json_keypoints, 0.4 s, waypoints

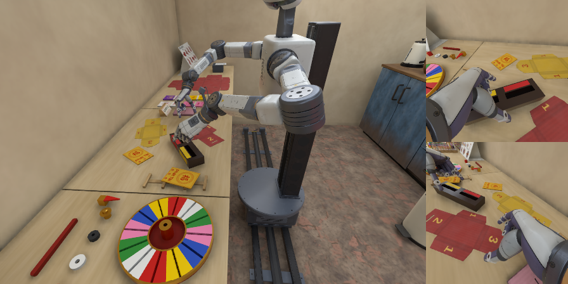R 526 29 61, -34 36 -87, 73 68 0, 57, tips 15 -2 124, 15 96 125, 6 44 74, -10 40 66, -21 39 60. L 470 314 83, 28 -41 -87, -82 -57 0, 65, tips 15 8 124, 15 -101 125, 6 -44 74, -10 -40 66, -22 -40 59. Base. Camera 268 1039 525, 10 -84 -54, -99 -9 -4
{"right": {"points": [566.9, -14.5, 164.8, 497.3, 2.9, 61.1, 553.9, 55.5, 60.8], "thumb": [14.9, -2.4, 124.4], "index": [14.9, 96.0, 125.2], "middle": [6.0, 43.7, 74.4], "ring": [-10.0, 40.2, 66.3], "little": [-21.4, 39.3, 59.5]}, "left": {"points": [435.9, 362.6, 187.0, 435.2, 289.4, 82.9, 504.8, 337.8, 82.9], "thumb": [15.2, 7.6, 124.1], "index": [15.1, -100.8, 125.3], "middle": [5.7, -43.8, 74.0], "ring": [-9.8, -40.0, 65.9], "little": [-21.9, -39.7, 58.6]}, "base": [0.0, 0.0, 0.000]}

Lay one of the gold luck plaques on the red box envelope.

{"right": {"points": [566.8, -14.3, 164.5, 497.2, 3.0, 60.8, 554.1, 55.7, 60.4], "thumb": [15.2, -3.2, 124.6], "index": [15.0, 96.8, 125.3], "middle": [6.0, 43.5, 73.7], "ring": [-10.0, 39.9, 65.9], "little": [-21.1, 39.3, 59.6]}, "left": {"points": [474.5, 369.3, 187.1, 477.6, 299.1, 83.0, 538.5, 341.2, 82.8], "thumb": [15.2, 1.6, 124.1], "index": [15.1, -93.1, 125.1], "middle": [5.7, -43.8, 74.1], "ring": [-9.8, -39.7, 65.7], "little": [-20.8, -38.7, 59.7]}}
